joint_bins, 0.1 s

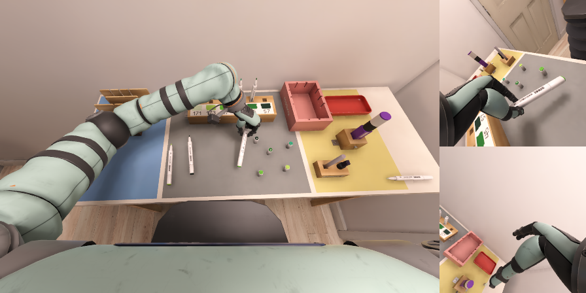R joints 14 130 21 88 150 -93 44, 421 -398 519, 0 0 -100, 100 0 0, 81, tips 13 -10 103, 18 89 104, 3 90 105. L joints 63 19 -54 92 102 -87 -1, 393 -85 87, -7 5 -100, 17 98 3, 3, tips 13 -27 105, 13 -49 106, 6 -36 55. Torso joints 248. Base. Head 0 57. Camera 122 -2 552, 43 0 -90, 0 -100 0

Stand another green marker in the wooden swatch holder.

128 128 128 128 128 128 128 255 128 128 128 128 128 128 128 128 128 129 132 129 137 116 130 130 0 128 128 128 128 128 128 128 128 128 128 128 128 128 128 128
